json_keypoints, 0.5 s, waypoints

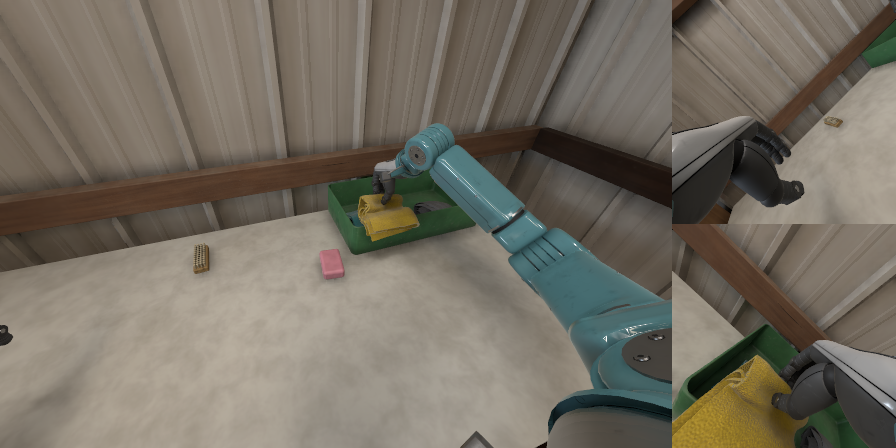R 601 -459 135, 9 -2 -100, 97 -23 9, 7, tips 13 39 123, 21 59 125, 4 61 124. L 522 243 176, 38 -14 -91, -86 31 -41, 37, tips 15 -21 124, 21 -73 125, 4 -73 125. Base. Head -32 38. Camera 169 -46 507, 67 -42 -62, -53 -85 0
{"right": {"points": [590.4, -457.0, 254.2, 587.9, -456.1, 133.5, 613.7, -462.2, 135.9], "thumb": [13.1, 38.5, 122.9], "index": [21.5, 59.0, 124.6], "middle": [3.7, 61.3, 124.3]}, "left": {"points": [475.4, 260.5, 285.7, 497.0, 252.2, 164.5, 546.1, 234.5, 188.0], "thumb": [14.6, -20.5, 124.1], "index": [21.0, -72.9, 125.3], "middle": [3.7, -72.8, 125.2]}, "base": [0.0, 0.0, 0.000], "head": [-0.558, 0.664]}

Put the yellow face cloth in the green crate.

{"right": {"points": [627.9, -464.8, 215.4, 629.8, -466.5, 95.0, 649.2, -471.1, 97.1], "thumb": [16.3, 46.8, 120.3], "index": [20.4, 54.5, 122.7], "middle": [3.8, 58.4, 123.1]}, "left": {"points": [475.5, 261.0, 285.5, 497.3, 252.4, 164.5, 545.9, 234.4, 187.9], "thumb": [14.7, -20.3, 124.1], "index": [21.0, -73.0, 125.2], "middle": [3.8, -72.9, 125.1]}, "base": [0.2, 0.7, 0.000], "head": [-0.556, 0.664]}
